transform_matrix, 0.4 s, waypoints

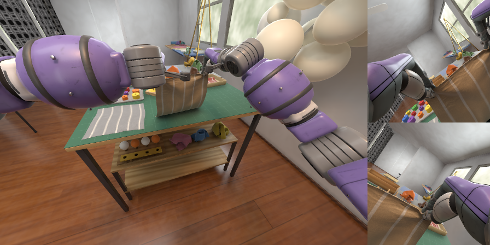R 765 -88 218, 62 16 -77, 75 18 64, 0, tips 14 40 125, 22 48 125, 4 50 126, -12 46 122. L 679 85 218, 64 8 -77, -76 -10 -64, 0, tips 14 -39 125, 22 -50 126, 7 -50 125, -12 -47 122. Base. Head 0 37. Camera 220 0 360, 80 0 -60, 0 -100 0
right matrix: -0.242 0.748 0.618 0.765 0.970 0.182 0.159 -0.088 0.007 0.638 -0.770 0.218; gripper: 0.000; thumb: 0.014 0.040 0.125; index: 0.022 0.048 0.125; middle: 0.004 0.050 0.126; ring: -0.012 0.046 0.122
left matrix: 0.130 -0.759 0.638 0.679 -0.992 -0.100 0.083 0.085 0.001 -0.644 -0.765 0.218; gripper: 0.000; thumb: 0.014 -0.039 0.125; index: 0.022 -0.050 0.126; middle: 0.007 -0.050 0.125; ring: -0.012 -0.047 0.122
base: 0.000 0.000 0.000
head: 0.000 0.649

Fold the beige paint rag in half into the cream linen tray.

right matrix: -0.195 0.787 0.585 0.759 0.981 0.155 0.119 -0.088 0.003 0.597 -0.802 0.264; thumb: 0.020 0.078 0.104; index: 0.018 0.026 0.113; middle: 0.006 0.036 0.118
left matrix: 0.097 -0.796 0.597 0.664 -0.995 -0.076 0.061 0.081 -0.003 -0.600 -0.800 0.264; thumb: 0.020 -0.079 0.105; index: 0.018 -0.026 0.114; middle: 0.005 -0.040 0.120; ring: -0.012 -0.048 0.122
head: 0.002 0.649
